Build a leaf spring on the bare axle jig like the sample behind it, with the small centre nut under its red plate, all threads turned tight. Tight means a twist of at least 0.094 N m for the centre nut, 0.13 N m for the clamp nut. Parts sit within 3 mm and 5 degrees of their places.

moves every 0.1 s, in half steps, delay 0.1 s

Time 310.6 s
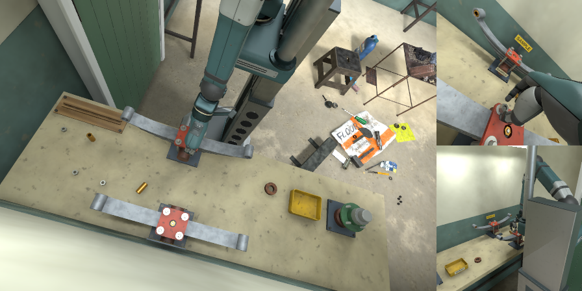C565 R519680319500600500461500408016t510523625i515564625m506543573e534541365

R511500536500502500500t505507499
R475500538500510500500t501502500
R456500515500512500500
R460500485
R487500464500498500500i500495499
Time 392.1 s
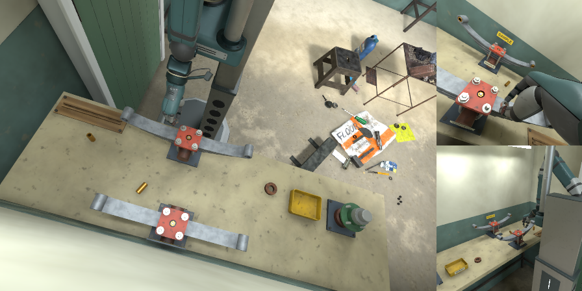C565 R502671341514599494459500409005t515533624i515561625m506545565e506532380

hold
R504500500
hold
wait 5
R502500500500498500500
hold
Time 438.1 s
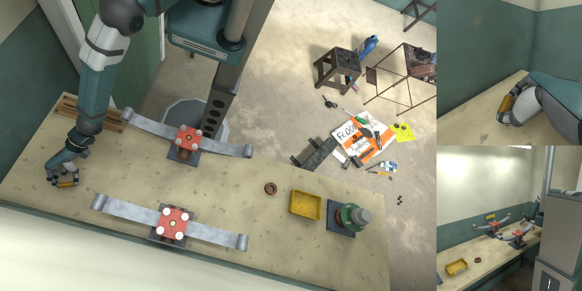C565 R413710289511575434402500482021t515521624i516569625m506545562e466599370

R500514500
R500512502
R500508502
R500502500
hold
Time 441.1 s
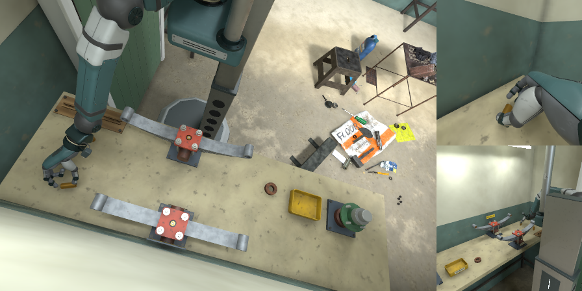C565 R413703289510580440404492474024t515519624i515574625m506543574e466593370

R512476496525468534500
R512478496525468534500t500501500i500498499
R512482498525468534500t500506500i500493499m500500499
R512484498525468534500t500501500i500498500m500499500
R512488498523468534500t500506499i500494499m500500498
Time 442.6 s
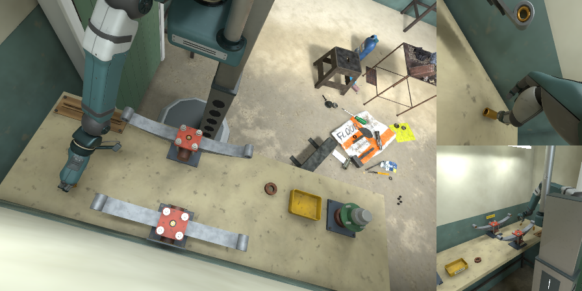C565 R421699289455588486484477404020t515523624i515571626m506544575e472584366

R512524502521468536500
R512524502521468536500
R512522502519474530500
R508516502512480522500
R504508502506488514500
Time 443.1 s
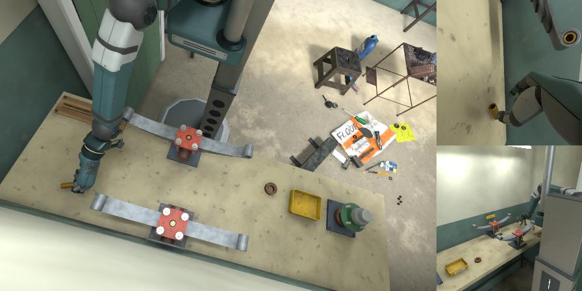C565 R423704290434574486516496401020t515523624i515571626m506544575e474589364

R502504502
hold
hold
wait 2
R492508500
R482516500500502502500
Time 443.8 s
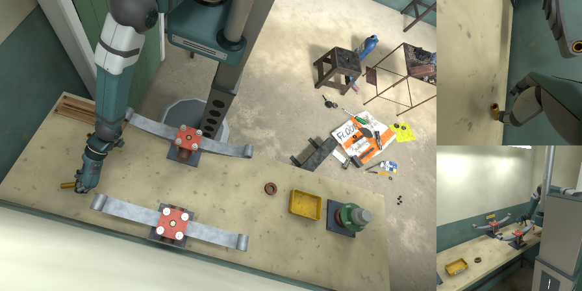C565 R423705290430570485521500402020t515523624i515571626m506544575e474590364

R476522500
R478520500500502502500
R482518500
R484516498500502500500t500504501i500494500
R486514496
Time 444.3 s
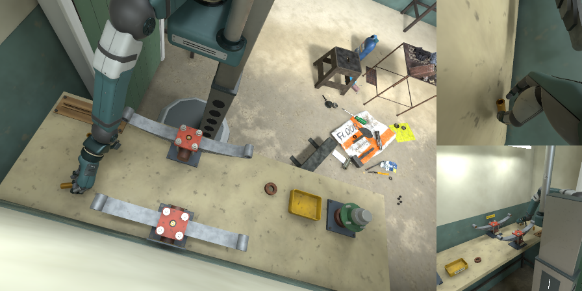C565 R418710290429569486519500402020t515523624i515571626m506544575e473596365

R488512498500502500500t500505500i500493499
R492506500t500506500i500493500
Rt500506500
R500500500t500505500i500495500
Rt500502499i500496499
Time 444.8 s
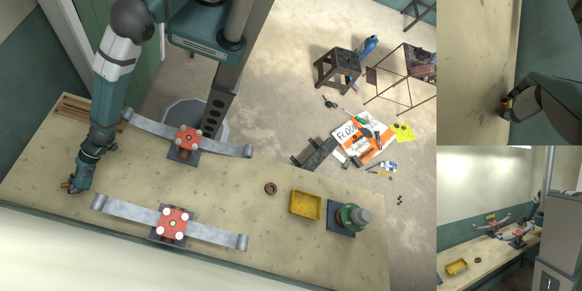C565 R416713289429569487518500402008t515530625i515562626m506544575e472600366

Rt500506498i501493498m500500498
Rt501510497i502489496m500500497
Ri502490497m500500497
Rt501511497m500500497
R500498500m500500497
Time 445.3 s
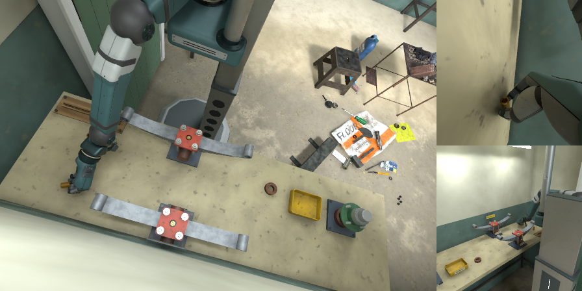C565 R416713289429569487518500402007t515530624i516560625m506544572e472600366

R500492500i501490497m500500497
R500486500500502498500
R498482500500504492500m500500497
R498482498502510484500
R496484496503516472500m500500497
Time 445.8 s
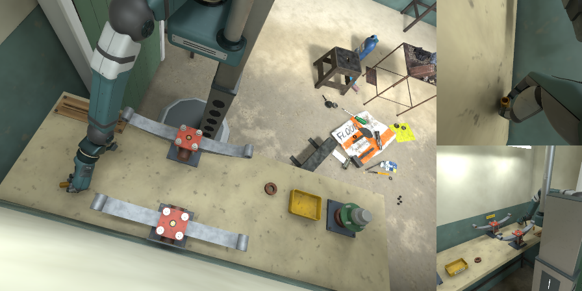C565 R415710289431572489516500401007t515531624i516561626m507544567e472598365

R494486496503524464500
R492488496501528462500m500500497
R494488496499530464500
R494488496497532466500
R494488496495534466500
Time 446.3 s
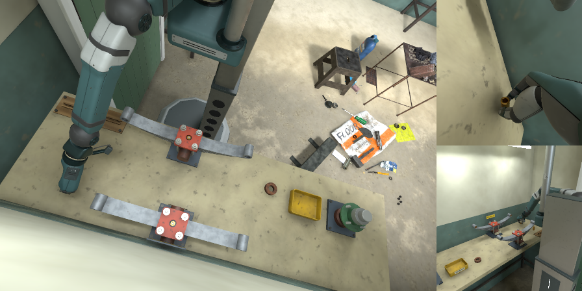C565 R415708289456590502493499400007t515531624i515561626m507544563e471595366

R492490498495534468500
R492492498493536470500
R492494500492538472500
R492494500490538472500
R492494502488538474500
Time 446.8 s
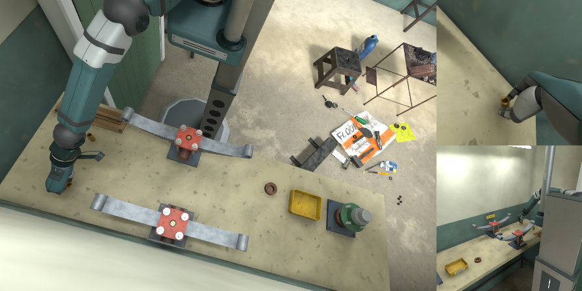C565 R414706288484598506461500408007t515531624i515561626m507544563e469596367

R492494502486538476500
R494496502484538478500
R494496504482538478500
R494496506482538478500
R494496506480538480500
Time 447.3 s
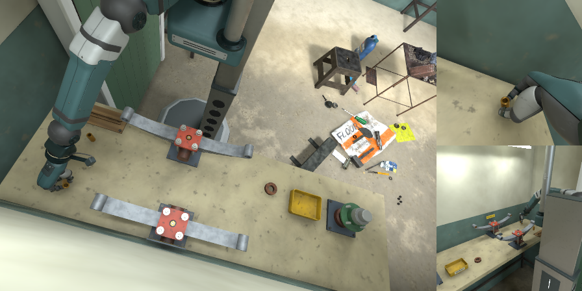C565 R413705288505600494432499427007t515531624i515561626m507544563e468596368

R494498506478538482500
R496500506476538482500
R496500508474536482500
R498500510472536485500
R498500510470534487500
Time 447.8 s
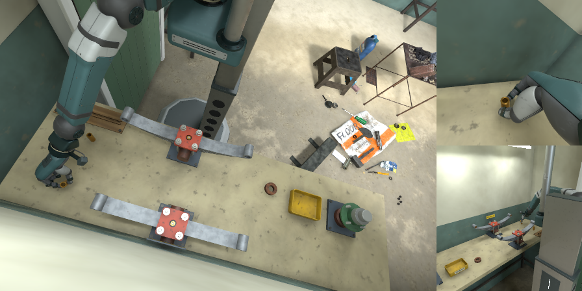C565 R412705289515594469411499453007t515531624i515561626m507544563e466594369

R498502508468532487500
R500502508466530489500
R500504510466528491500
R500502508472520493500
R500502506480514494500
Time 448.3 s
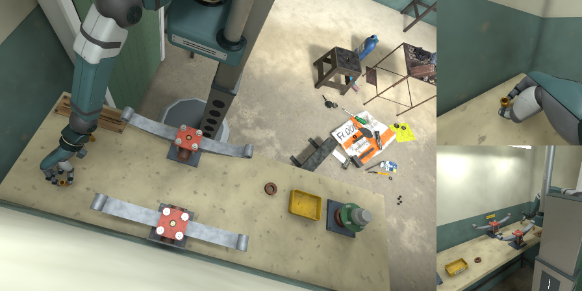C565 R412705290513579440402499479007t515531624i515561626m507544563e465594370

hold
R500500502496502500500
hold
hold
hold
R500506500498500500500
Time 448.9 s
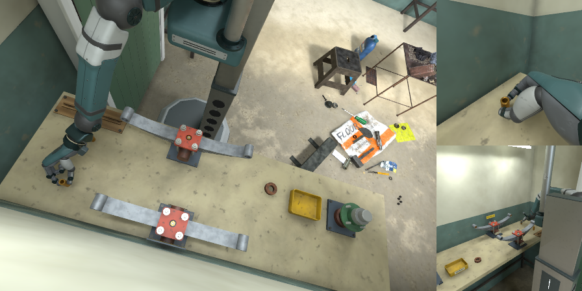C565 R412705290511574434401500483007t515531624i515561626m507544563e465595370

R500512502496502502500
R502514502494500502500
R500510500496500502500
R500508500
R500506500
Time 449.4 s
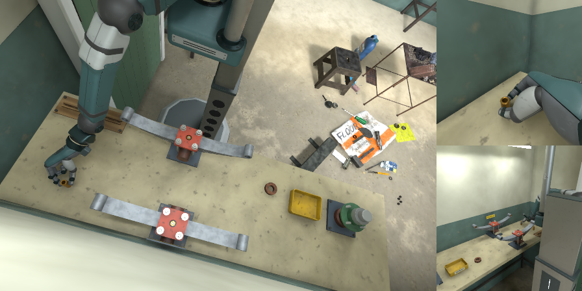C565 R412708290510573432401498484007t515531624i515561626m507544563e465598370

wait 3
R500502502t500505499i501495499
Rt499500500i500499500
Rt500498500i500502500
Rt500496500i500504500
R500500500t500490499i500511499m500500502
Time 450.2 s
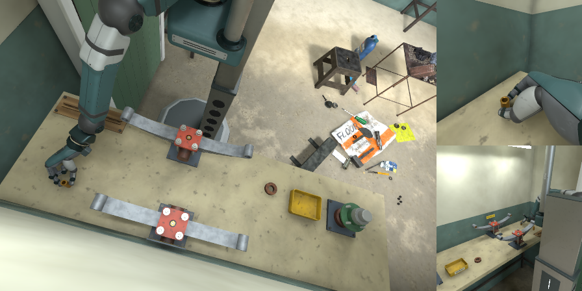C565 R412708290510573432401498484009t515529625i515562626m507544563e465599370

Rt500491500m500498504
Rt500495500m500499507
Rt500499500i500502500m500500506
Rm500501506
hold
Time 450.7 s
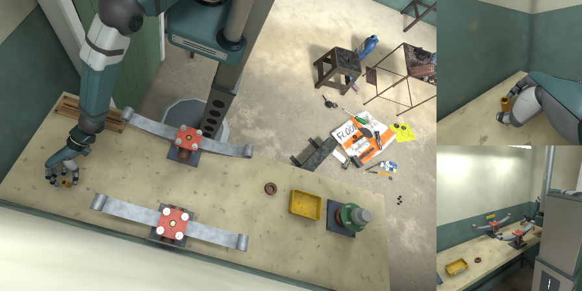C565 R412708290510573432401498484022t515521624i515573625m507543570e465599370

hold
Rm499500501
hold
Rm500500501
R500492500
R500478500
R500460500502498502500t500488500i500512500
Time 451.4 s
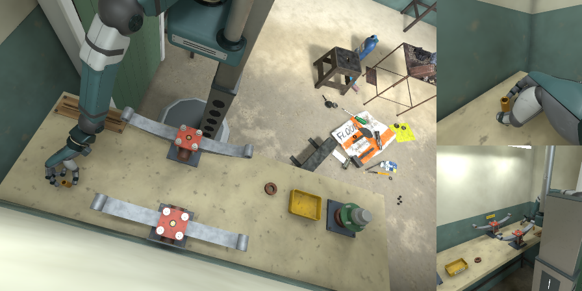C565 R412708290510573432401498484022t515521624i516573625m506543574e465599370

R500444500508494504500
R498446498518486510500t500491500
R498466498528478515500
R498486496534472519500
R498492496536468519500
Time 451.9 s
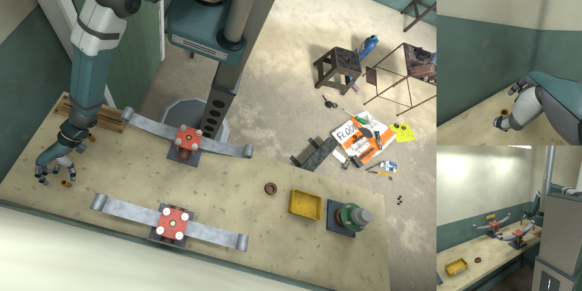C565 R412697290510581442404494474039t515510624i515584625m506543574e465587371

R498492496536466519500
R500492496534466517500
R498494496534466517500
R498494496534464515500
R500496496532464515500
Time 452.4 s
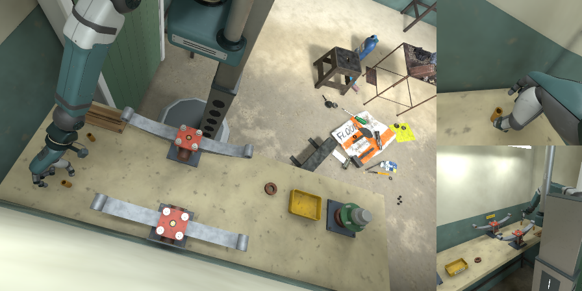C565 R411696290508596473417491445040t515509624i515584625m506543574e466585370

R500494496530464515500
R500496498524468512500
R500496498518478508500
R502500500510488504500
R502500500504494502500
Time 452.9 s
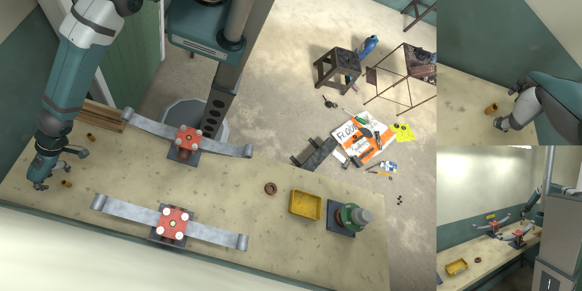C565 R411695291501600498437499422040t515509624i515585625m506543574e467586370

hold
hold
hold
Rt500498501i500503501m500500504
Rt500491501i503510501m499505522
Rt500484500i505513501m498527543
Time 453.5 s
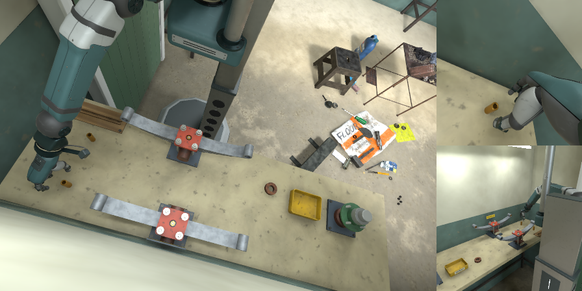C565 R411696291500600500439500421043t515508625i516587626m506543578e467586369

Rt500483498i506516498m498552543
Rt500488498i506511498m499550525
Rm503537506
Ri502504499
Rm502508500
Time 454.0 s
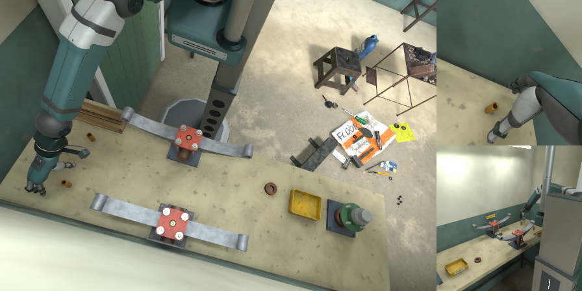C565 R411696291500600500439500421096t515488623i524604625m505602625e467586369

Rt500505501i500494501m500493500
R500502500t500516501i500489501m500488500
R502506498t500515501i500487500m500488500
R502508498t500512500i500489500m500488500
R502508498t500511500i500489500m500488500
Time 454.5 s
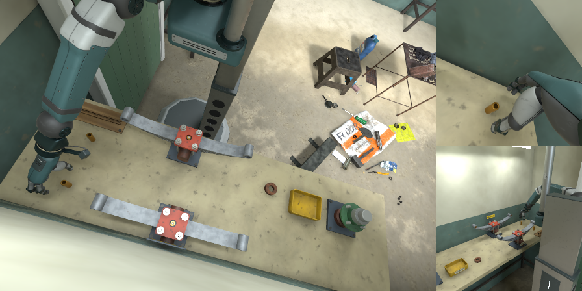C565 R411696290500600500439500421075t515503625i524592625m506593625e467587369

R502506498t500513500i500488500m500488500
R504506498t500512500i500489500m500488500
R504508498t500510500i500488500m500489500
R504508498500498500500t500501500i500499500m500499500
R504508498t500505499i500497499m500497499
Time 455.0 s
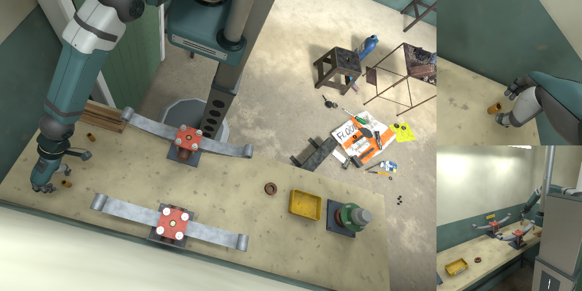C565 R412698290500600500439500421040t515519625i524574626m506574625e467589369

R502508498t500503500i500497500m500497500
R502508498t500502500m500497500
R502508498t500501500m500498500
R502508500t500505499i500498499m500498499
R502508500t500501500i500499500m500499500
